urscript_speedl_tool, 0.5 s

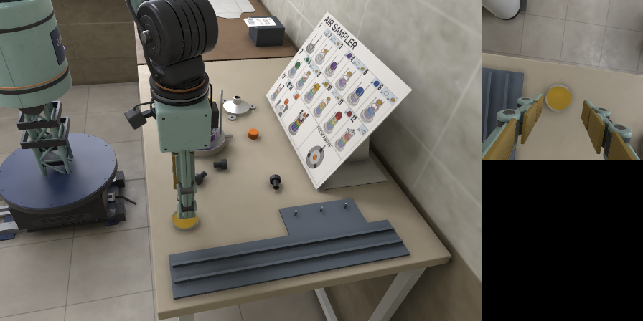R -78 550 513, -1 100 2, -24 -2 97, 68. Base. Camera 632, 4 66 75, 100 -7 0

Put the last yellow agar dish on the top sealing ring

speedl(in_tool([0.003, -0.008, 0.031, 0.00, 0.00, 0.00]), a=5)
rq_move(156)
set_base([0.000, 0.000, 0.000])
